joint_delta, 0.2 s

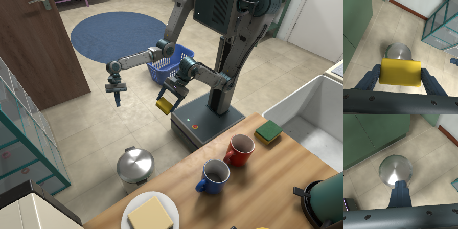R joints 32 -6 63 28 -76 118, 725 -69 744, 29 54 -79, 88 -47 0, 0. L joints 12 -4 119 1 -97 -163, 578 205 885, 55 -9 -83, 22 -95 24, 79. Torso joints 736. Camera 939 760 1548, -39 -54 -74, -81 58 0

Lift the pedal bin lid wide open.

R501499498500501500500 L500500501500500500490 T474
